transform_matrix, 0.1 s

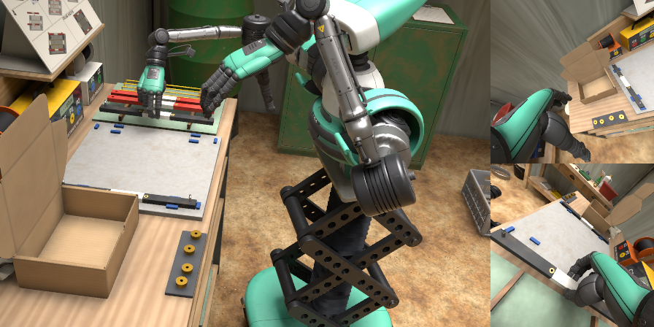R 538 -289 929, -1 -1 -100, 24 97 -1, 21, tips 15 30 125, 22 66 126, 4 66 127, -10 40 66, -21 39 59. L 413 323 1268, 0 0 -100, -100 0 0, 96, tips 15 12 123, 21 -106 124, 4 -106 125, -13 -107 122, -28 -104 102. Base. Camera 589 1151 1701, -20 -81 -55, -98 18 9
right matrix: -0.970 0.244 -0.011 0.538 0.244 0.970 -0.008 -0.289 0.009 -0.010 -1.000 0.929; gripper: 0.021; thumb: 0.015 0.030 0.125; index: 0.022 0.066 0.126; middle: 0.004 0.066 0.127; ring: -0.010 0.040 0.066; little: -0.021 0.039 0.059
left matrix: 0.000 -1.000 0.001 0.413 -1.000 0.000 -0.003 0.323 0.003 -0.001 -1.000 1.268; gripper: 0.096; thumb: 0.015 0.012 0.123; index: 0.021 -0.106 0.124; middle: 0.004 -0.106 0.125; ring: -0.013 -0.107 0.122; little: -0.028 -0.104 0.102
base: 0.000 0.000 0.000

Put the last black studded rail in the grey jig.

right matrix: -0.972 0.235 -0.007 0.541 0.235 0.972 -0.007 -0.250 0.005 -0.009 -1.000 0.917; gripper: 0.006; thumb: 0.015 0.035 0.124; index: 0.022 0.064 0.125; middle: 0.004 0.063 0.126; ring: -0.010 0.040 0.065
